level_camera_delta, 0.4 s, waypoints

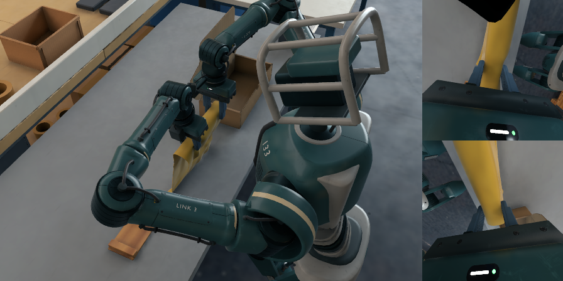R 5 844 934, 2 100 3, -87 0 49, 36. L -63 842 809, 11 97 22, 87 1 -50, 36. Base. Camera 1046, -1 72 70, 100 1 0

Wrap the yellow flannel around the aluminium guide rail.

R507496495500502500484 L509498493499502499484 B500500500
